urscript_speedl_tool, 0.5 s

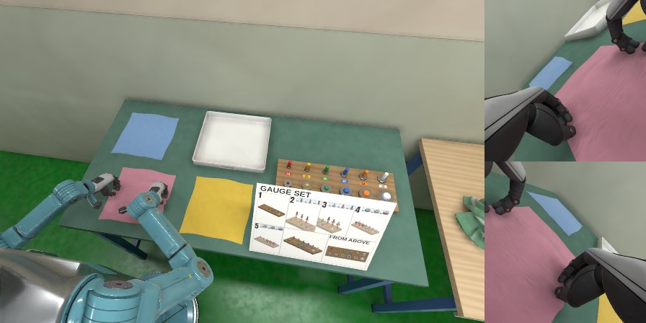R -347 980 416, 0 100 0, 7 0 100, 9, tips 16 37 123, 21 60 125, 4 61 125. L -552 980 454, 0 100 0, -28 0 -96, 8, tips 15 -37 123, 21 -59 124, 4 -61 124. Base. Camera 1834, -2 86 52, 100 2 0

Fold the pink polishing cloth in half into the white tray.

speedl(in_tool([0.000, 0.000, 0.000, 0.00, 0.00, 0.00]), a=5) # right
rq_move(255) # right
set_thumb([0.004, 0.038, -0.013]) # right
set_index([-0.002, -0.022, -0.009]) # right
set_middle([0.000, -0.009, -0.006]) # right
speedl(in_tool([0.000, 0.000, 0.000, 0.00, 0.00, 0.00]), a=5) # left
rq_move(238) # left
set_thumb([-0.003, 0.011, 0.007]) # left
set_index([0.001, -0.003, 0.005]) # left
set_middle([0.000, -0.005, 0.003]) # left
set_base([0.000, 0.000, 0.000])
